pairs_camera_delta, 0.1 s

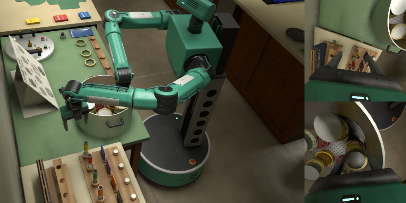R -166 14 1712, -12 69 72, 99 13 3, 72. L -344 103 1425, -12 69 72, 84 -31 44, 82. Base. Camera 1392, 12 -69 -71

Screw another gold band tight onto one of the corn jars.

R: position x=-1 y=+4 z=+2 rotation rx=-3.5 ry=+19.1 rz=+20.2 grip=-10 | L: position x=+0 y=+0 z=+0 | base forward=+0 left=+0 turn_left=+0.0
